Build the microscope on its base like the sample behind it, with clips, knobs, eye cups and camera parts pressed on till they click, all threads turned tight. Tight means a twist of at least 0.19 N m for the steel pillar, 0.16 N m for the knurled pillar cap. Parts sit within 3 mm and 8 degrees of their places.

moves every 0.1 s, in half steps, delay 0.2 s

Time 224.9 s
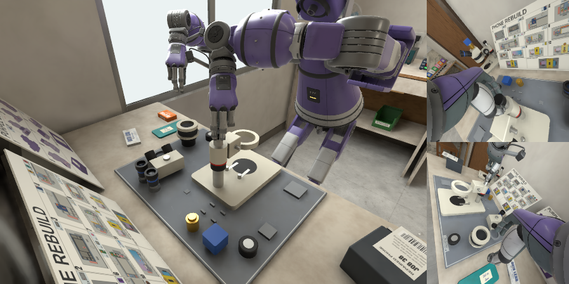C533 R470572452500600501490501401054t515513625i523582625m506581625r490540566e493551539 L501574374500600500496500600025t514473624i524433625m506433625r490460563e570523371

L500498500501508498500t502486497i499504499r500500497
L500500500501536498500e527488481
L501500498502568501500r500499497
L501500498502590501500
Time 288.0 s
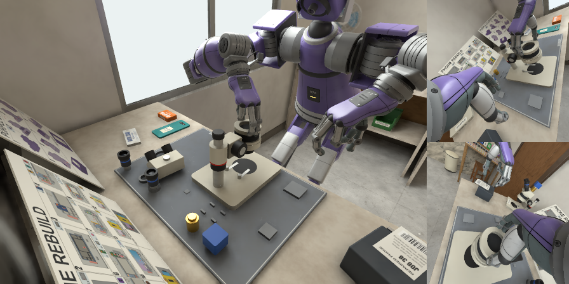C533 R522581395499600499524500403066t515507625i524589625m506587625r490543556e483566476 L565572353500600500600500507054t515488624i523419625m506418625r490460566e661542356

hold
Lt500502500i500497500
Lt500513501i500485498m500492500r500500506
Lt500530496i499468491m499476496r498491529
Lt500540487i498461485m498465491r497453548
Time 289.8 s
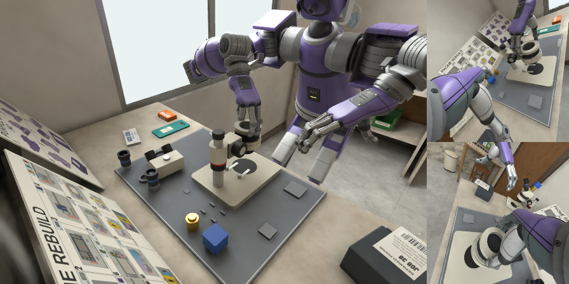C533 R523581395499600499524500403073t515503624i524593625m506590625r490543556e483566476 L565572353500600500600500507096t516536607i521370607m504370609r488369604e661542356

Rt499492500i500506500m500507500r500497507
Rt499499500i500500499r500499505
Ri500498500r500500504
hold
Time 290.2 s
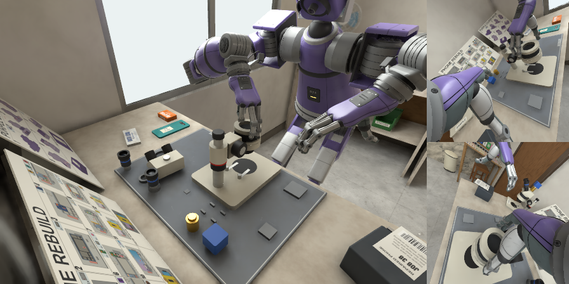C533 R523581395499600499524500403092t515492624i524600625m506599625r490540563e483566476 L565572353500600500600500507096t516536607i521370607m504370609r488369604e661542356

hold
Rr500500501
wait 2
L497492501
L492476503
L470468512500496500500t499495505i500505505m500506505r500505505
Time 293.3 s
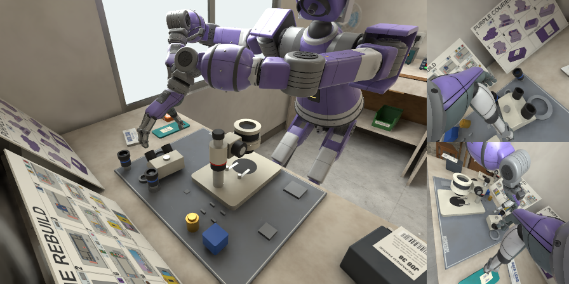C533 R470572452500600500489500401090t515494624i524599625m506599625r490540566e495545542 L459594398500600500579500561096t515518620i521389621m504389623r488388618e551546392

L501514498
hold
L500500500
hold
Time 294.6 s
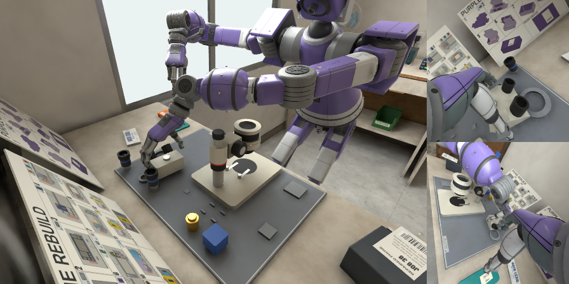C533 R470572452500600500489500401090t515494624i524599625m506599625r490540566e495545542 L458610397500600500579500561096t515518620i521389621m504389623r488388618e551554394

hold
Lt500495503i500504503m500505503r500504502
hold
Lt500494503i500506503m500505502r500503502
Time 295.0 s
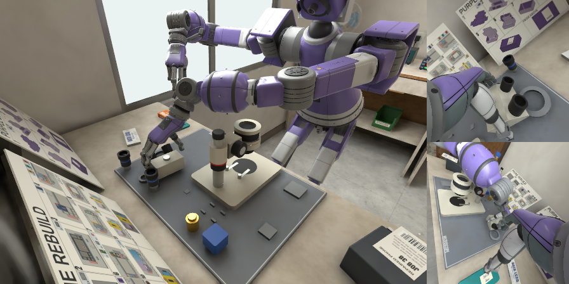C533 R470572452500600500489500401090t515494624i524599625m506599625r490540566e495545542 L458610397500600500579500561096t515517621i521389622m504390623r488389619e551554394

Lt500494502i500506502m500506500r500503502
Lt500495502i500505502m500505500r500503501
Lt500494501m500505500r500504501
Lt500494500i500505500m500505500r500506500
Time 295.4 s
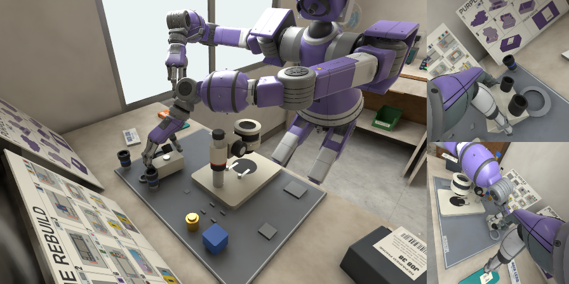C533 R470572452500600500489500401090t515494624i524599625m506599625r490540566e495545542 L458610397500600500579500561096t515510624i521396625m504397625r488393621e551554394

Lt500499500i500501500m500501500r500506500
Lt500486504i500506502m500504501r500506500
Lt500471505i499513504m500508501r500504501
Lt500460503i499522504m500512501r500506501
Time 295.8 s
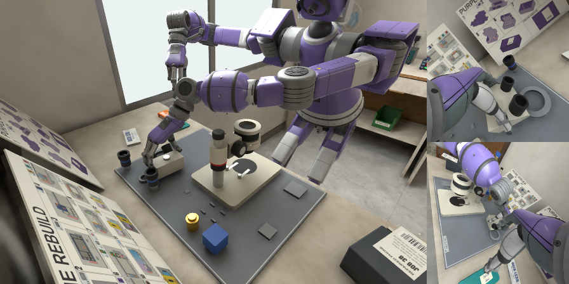C533 R470572452500600500489500401090t515494624i524599625m506599625r490540566e495545542 L458610397500600500579500561096t516508624i521397625m504398625r488399621e551554394

Lm500513500r500507501
Li500523504
Lt499464501
Lt498464501m501513500
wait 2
L502486501
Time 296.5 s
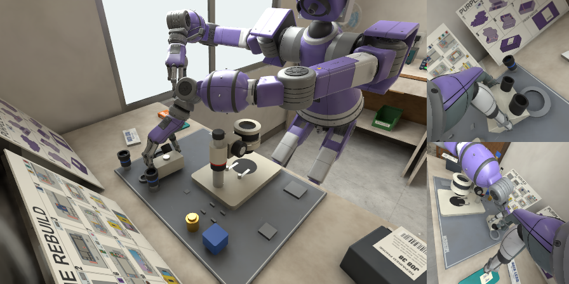C533 R470572452500600500489500401090t515494624i524599625m506599625r490540566e495545542 L458610397499600500579500561092t516506625i521399626m504400625r487400621e551554393

R500500500 L504472506500504500500
L518458520500514500500
L535450536500524500500t499462501i499520503m500511500r501507501
L548444543498532499500
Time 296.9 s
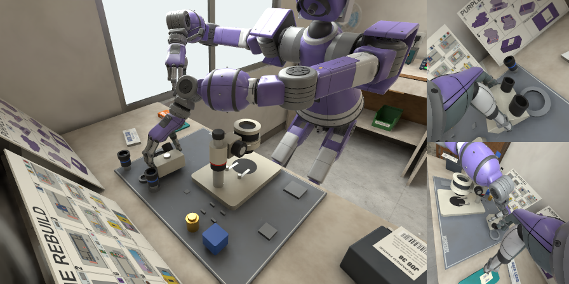C533 R470572452501600500489500401090t515494624i524599625m506599625r490540566e495545542 L459607398499600500581500559092t515506625i521399626m504400625r488400621e553552390

L552442548498536499500e529468449
L553442551501538498500e528466455
L555440552501538498500e525468463
L554442547501538498500e529472464
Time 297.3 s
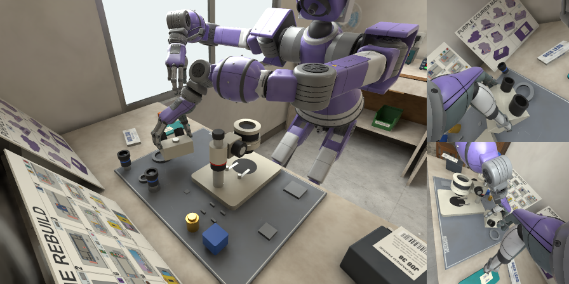C533 R470572452501600500489500401090t515494624i524599625m506599625r490540566e495544542 L469595408499600499592501538092t515506625i521399626m504400625r488400621e559545378

L554446543500538500500e525476469
L555446535500538500500e527474470
L554450526501538498500e529476471
L554448515501538498500
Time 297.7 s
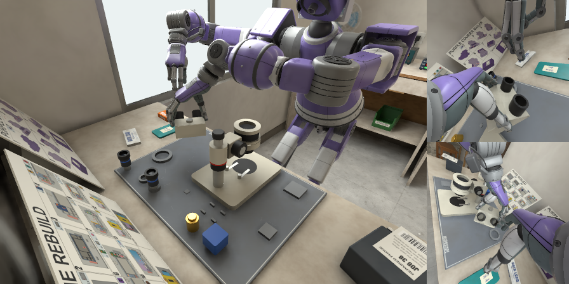C533 R470572452501600500489500401090t515494624i524599625m506599625r490540566e495545542 L481584418499600499599501511092t515506625i521399626m504400625r488400621e565540371

L555454507500538500500
L556456494500538500500
L561456481500538500500
L560460468501536498500
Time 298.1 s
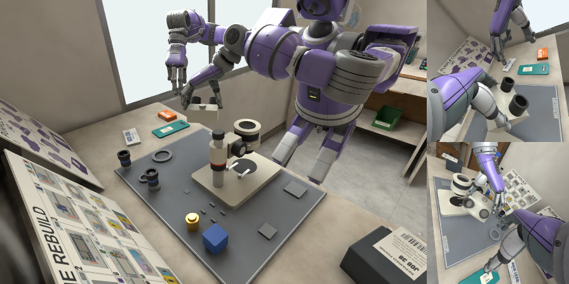C533 R470572452501600500489500401090t515494624i524599625m506599625r490540566e495544542 L493574420499600499598501482092t515506625i521399626m504400625r488400621e573537364

L561464455501538498500
L561468444500538500500
L561470438500536500500e565504466
L557474437499536497500e561506470
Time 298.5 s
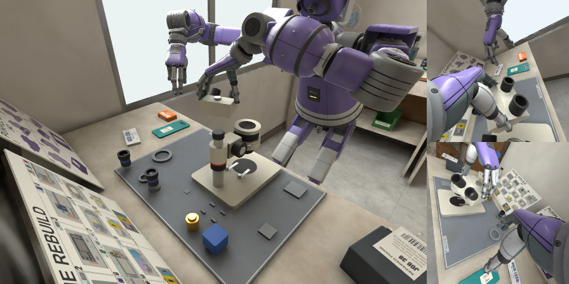C533 R470572452501600500489500401090t515494624i524599625m506599625r490540566e495544542 L507567413499600499589501455092t515506625i521399626m504400625r488400621e586538355

L553478443499536497500e549510479
L543486452501530498500e541514484
L532496463500522500500e532508489
L520514478
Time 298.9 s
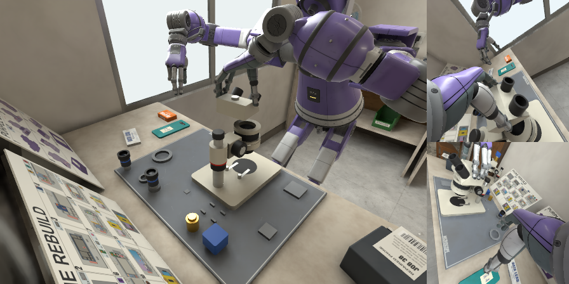C533 R470572452500600500489500401090t515494624i524599625m506599625r490540566e495545542 L519562400499600499575500433092t515506625i521399626m504400625r488400621e598540350

L511522487
L504516495
hold
hold
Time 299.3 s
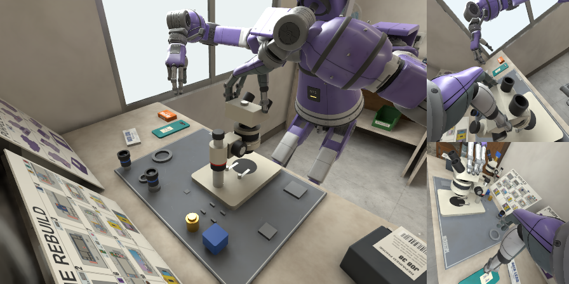C533 R470572452500600500489500401090t515494624i524599625m506599625r490540566e495544542 L523565395498600499570500428092t515506625i521399626m504400625r488400621e601543349

hold
L500500500501500498500t499463501r500507501
L500504500503500499500
L502506501503498499500
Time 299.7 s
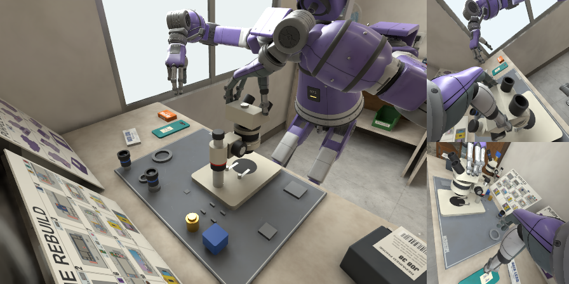C533 R470572452500600500489500401090t515494624i524599625m506599625r490540566e495544542 L523566395499600499570500429092t515506625i521399626m504400625r488400621e601543349

L502506501
L500506500
L500508500
L500508500
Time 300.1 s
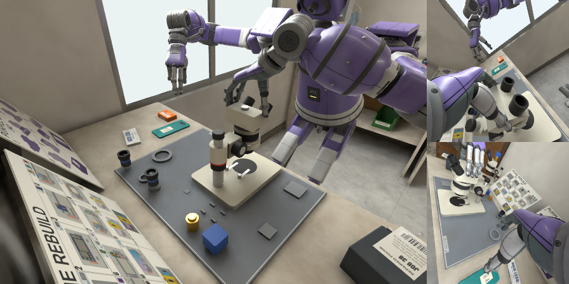C533 R470572452500600500489500401090t515494624i524599625m506599625r490540566e495544542 L523568395500600500571500429092t515506625i521399626m504400625r487400621e602544349

L500506500
L500506500
L500508500
L500506500
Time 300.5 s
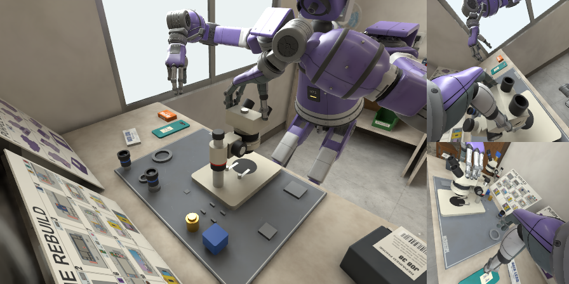C533 R470572452500600500489500401090t515494624i524599625m506599625r490540566e495544542 L523570395500600500571500429092t515506625i521399626m504400625r487400621e602545349

hold
L500498500
hold
L500498500
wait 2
Lt498464501i500519503r500508501
R494502493t500506500i500494500m500495500e491518490 L500500500t499482502i500510502m500506500r500504501
R484508481500504500500t500511500i500489500m500489500e481532473 Lt501500500i499500500m500500501r501500500
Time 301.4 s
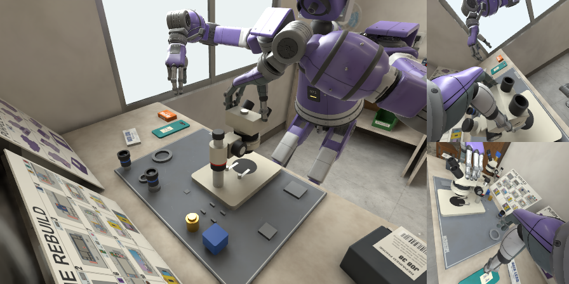C533 R470572452500600500489500401090t515494624i524599625m506599625r490540566e495544542 L523570396499600500571501429092t515506625i521399626m504400625r487400621e602546349

R468516461500508500500t500511500i500489500m500488500 Lt500501500i500499500m500499500r500499500
R453524440500510500500t500511500i500489500m500488500 Lt500501500i500499500m500498500r500498500
R443530428500510500500t500501500i500499500m500499500 Lt500501500i500499500m500498500r500498500
R440532424499512502500t500510500i500496500m500496499r500500499 Lt500501500i500498500m500497500r500497500
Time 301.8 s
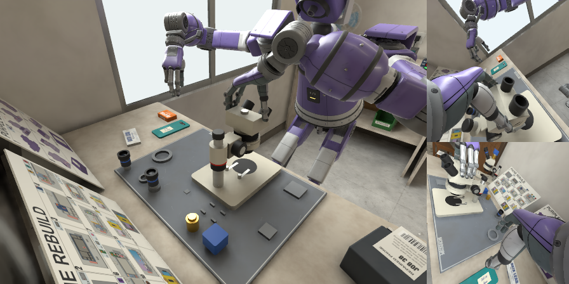C533 R465574446501600500486500401068t515505625i524588625m506588625r490540566e489553532 L523570396499600500571501429096t515509624i521397625m503398626r488399621e602546349

R438532422499514502500t500501500i500498500m500497500r500499500 Lt500507497i500493496m500492498r500491498
R438532424499514502500t500503500i500496500m500495500r500499500 Li500492496r500492498
R436532423499512502500t500504500m500498500r500500501 Li500495498
R437532421499512502500t501519497i499491499m500492498r500501498e486510411 Lm501499499
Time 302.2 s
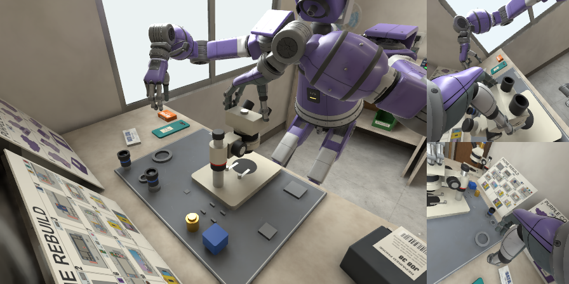C533 R452581429501600500477500403056t515512625i524583626m506583625r490540566e482562513 L523570396500600500571500429096t515513622i521393623m503392625r487392620e602546349

R437532421501514503500t500500499i500499500m500499500r500501500e490502410 L500492500
R436532423501514503500t500496500i501500500e496496408 L502476501
R439532426499512502500i501502500 L507464492500498500500
R443532432499512504500 L519460480500494500500
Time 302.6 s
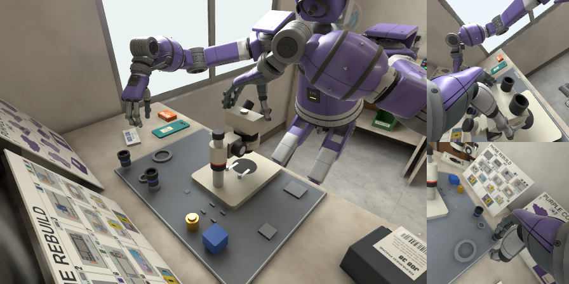C533 R438588412502600500468501405044t515519624i523579625m506578625r490541565e480563492 L523569396500600500571500429096t515516621i521390622m504390623r487389619e601545349

R458532449499510504500 L533466466500484500500
R475528471 L546476456500474500500
R486520486 L556484447500468500500
R493510495499502502500 L560488440501466498500
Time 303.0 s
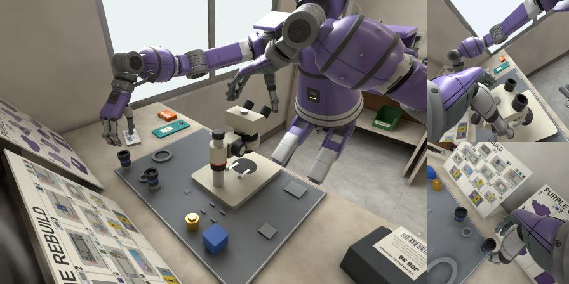C533 R428595399501600500461500408050t515514624i524579625m506580625r490541566e482561477 L528561390499600500576500435096t515516621i521390622m504390623r487389619e609542347

L562494436501464498500e589494497
L563502434500464500500e594496503
L561512438500466500500e591500508
L558520441501466498500
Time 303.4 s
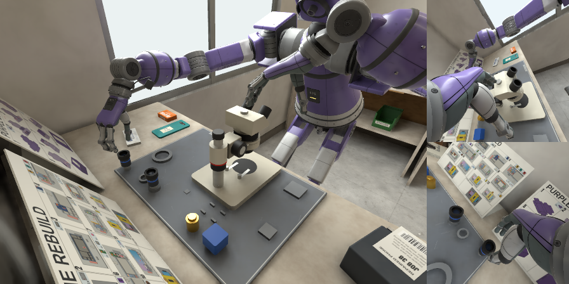C533 R426597398501600500460500408050t515514624i524579625m506580625r490541566e482561476 L541559377500600500591500458096t515516621i521390622m504390623r487389619e629541346

L558528439500464500500
L558534441500466500500
L555536442499466497500
L548534450499470497500
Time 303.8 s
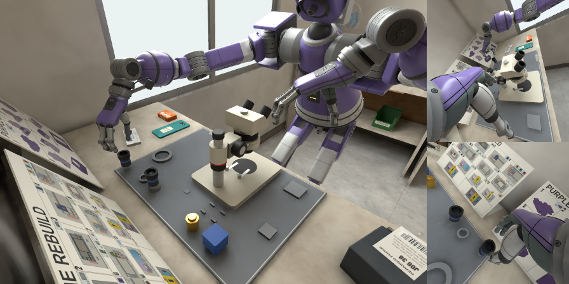C533 R426597398500600500460500408051t515514624i524579625m506580625r490541566e482561476 L554564364499600500599501483096t515516621i521390622m504390623r487389619e649543350

L540530460500476500500
L529520471500484500500
L516512482500490500500
hold
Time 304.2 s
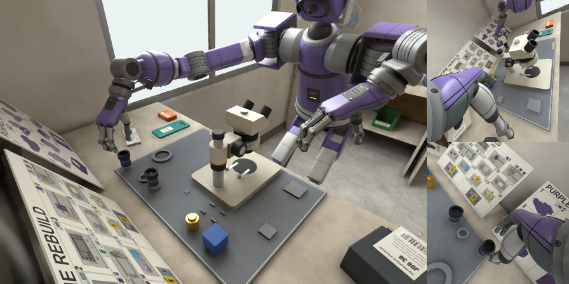C533 R426597398500600500460500408051t515514624i524579625m506580625r490541566e482561476 L564571354500600500600500504096t515516621i521390622m504390623r487389619e660544355

L500502500
hold
hold
R500512500
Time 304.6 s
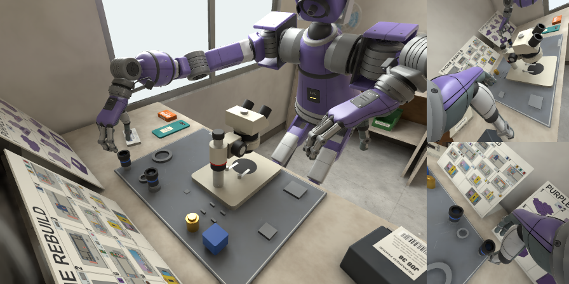C533 R426597398500600500460500408051t515514624i524579625m506580625r490541566e482561476 L565572352500600500600500507096t515516621i521390622m504390623r487389619e661544355

R500526500
R500536500
R500538500
R500534500
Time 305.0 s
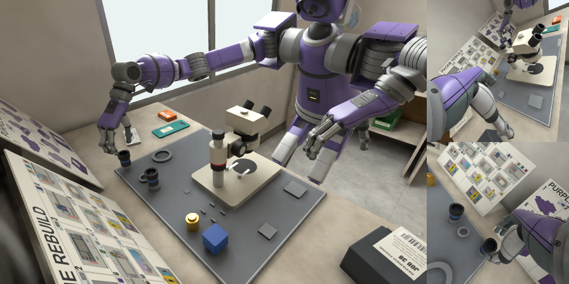C533 R426602398500600500460500408051t515514624i524579625m506580625r490541566e482564476 L565572352500600500600500507096t515516621i521390622m504390623r487389619e661544355

R500526500
R500516500
hold
hold
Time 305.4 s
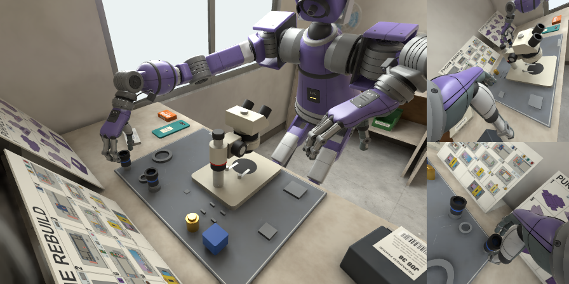C533 R426608398500600500460500408051t515514624i524579625m506580625r490541566e483566476 L565572352500600500600500507096t515516621i521390622m504390623r487389619e661544355

Rt500504500i500497500m500497500
Rt500506500i500495500m500495500
Rm500495500
Rt500504500i500495500m500495500
Rt500504500i500495500m500495500
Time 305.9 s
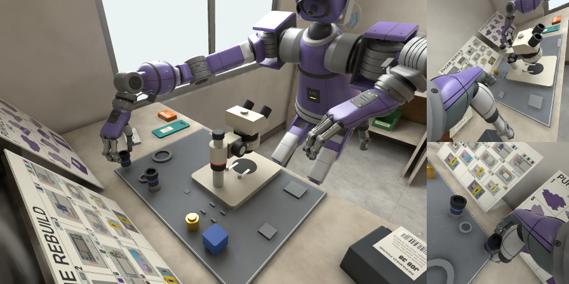C533 R426608398500600500460500408041t515519624i524575625m506576625r490541566e483566476 L565572352500600500600500507096t515516621i521390622m504390623r487389619e661544355

Ri500495500m500495500
Rt500504500i500495500m500495500
Rt500499500i500501500m500495500
Rm500495500
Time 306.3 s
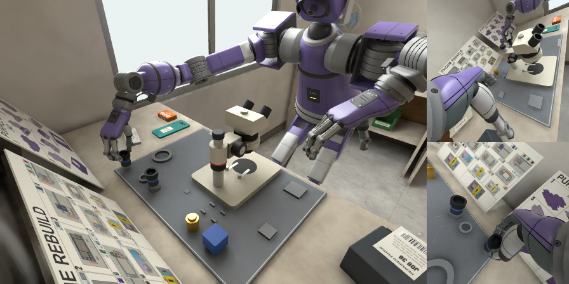C533 R426608398500600500460500408033t515522624i524570625m506570625r490541566e483566476 L565572352500600500600500507096t515516621i521390622m504390623r487389619e661544355

Rt500507499i499496499m500498499
Rt501520495i499490498m500494497r500500497
Rt501521495i499490498
Rt502521495i499490498m500491497r500500497
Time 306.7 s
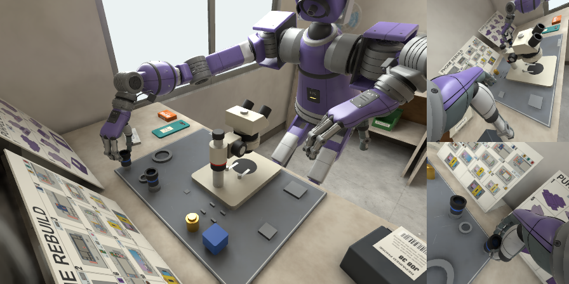C533 R426608398500600500460500408031t515523624i524569625m506568625r490541565e483566476 L565572352500600500600500507096t515516621i521390622m504390623r487389619e661544355

Rt502521494i498489497m500490496r500500497
Rt502522494i498488497
Rr500500497
Rt502523493m499489496r500501497
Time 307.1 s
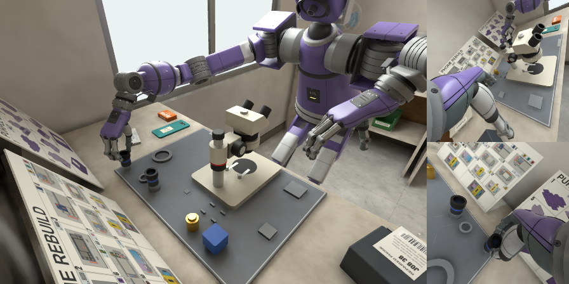C533 R426608398500600500460500408030t515524624i524570625m507568625r490541561e483566476 L565572352500600500600500507096t515516621i521390622m504390623r487389619e661544355

R500496500t503524493i498487497
R500484500r500501497
R500466500t503525493
R500440500t503525492i499486496m500489496r500501498
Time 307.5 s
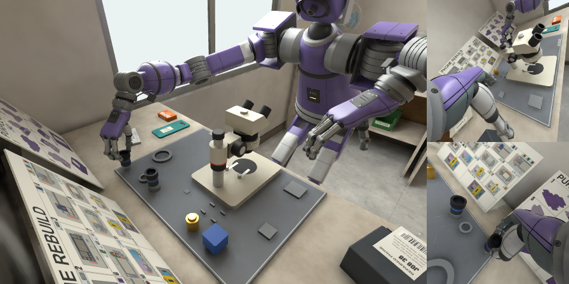C533 R426607398500600500460500408029t515524624i523570625m506568625r490542558e483566476 L565572352500600500600500507096t515516621i521390622m504390623r487389619e661544355

R500422500t503527491i499485496m500488495
R500402500t503529490i498484496m500487495
R500396500
R500388500i498484495
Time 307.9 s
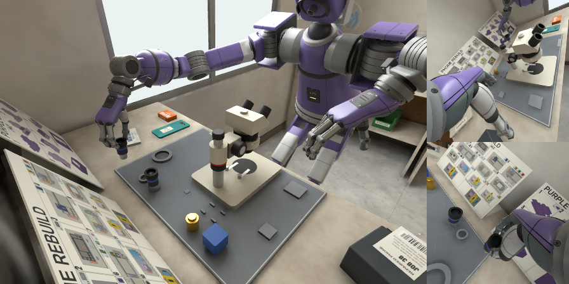C533 R426591398500600500460500408029t515525624i524570625m506568625r490543556e481559475 L565572352500600500600500507096t515516621i521390622m504390623r487389619e661544355

R500390500
R500390500
R502392501
R510392506e510428487
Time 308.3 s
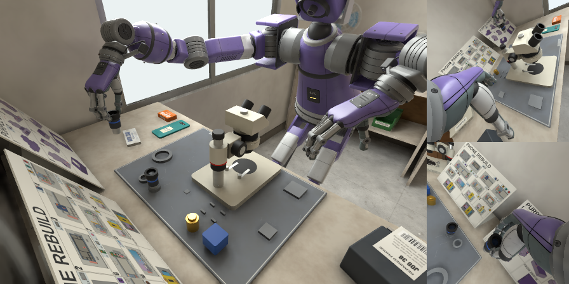C533 R426566398501600499460500408029t515525624i524569625m506568625r490543556e481545470 L565572352500600500600500507096t515516621i521390622m504390623r487389619e661544355

R523398513499498502500e503442503
R537428525502486507500e492478531
R551456533503474514500e484512552
R563480542502468516500
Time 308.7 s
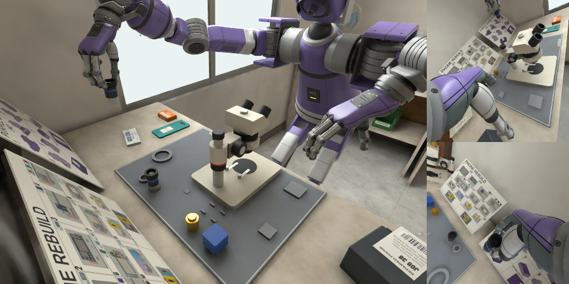C533 R431546401498600500464499407029t515525624i524569625m506568625r490543556e482534471 L565572352500600500600500506096t515516621i521390622m504390623r487389619e661544355

R575490549502466518500 L500498500
R580494553502466518500
R580496553502466516500
R580496553502466516500
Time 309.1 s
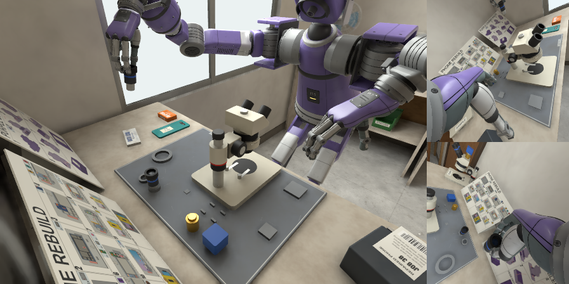C533 R446542411484599499488497401029t515525624i524569625m506568625r490543556e478542487 L565572352500600500600500506096t515516621i521390622m504390623r487389619e660545355

R581498551502466516500
R582498548505466515500e503506557
R581500545505466515500e504506549
R581502539502466516500e505506541
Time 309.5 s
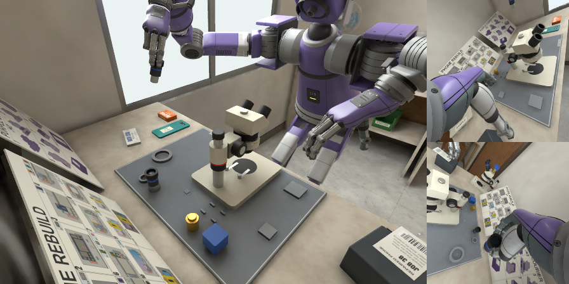C533 R462541422472596495513499401029t515525624i524569625m506568625r490543556e478545500 L565572352500600500600500507096t515516621i521390622m504390623r487389619e661544355

R583504531502466516500
R582504522502466516500
R584508516502466516500
R583510507502468516500
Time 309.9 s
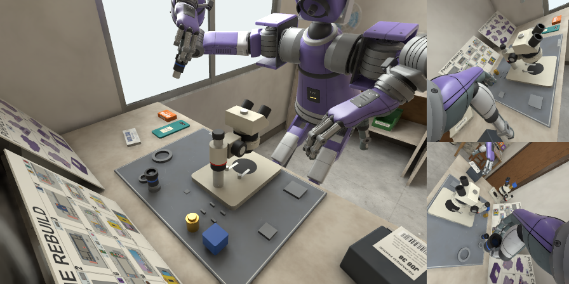C533 R480541428461591489537504407029t515525624i524569625m506568625r490543556e479546507 L565572352500600500600500507096t515516621i521390622m504390623r487389619e661544355

R582512500502468516500
R585514493502466516500
R583516486502466516500
R583518479504466517500
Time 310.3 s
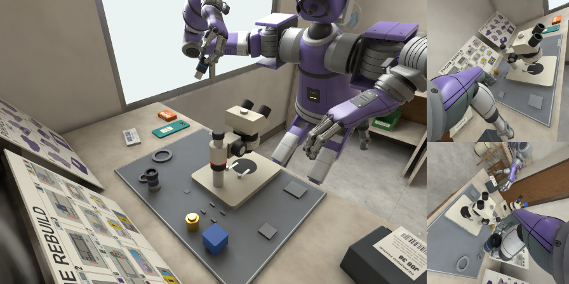C533 R497544429453586479557512419029t515525624i524569625m506568625r490543556e479547505 L565572352500600500600500507096t515516621i521390622m504390623r487389619e661544355

R584520473502468516500
R585522469502468516500
R583520468502466516500
R583520468502466516500
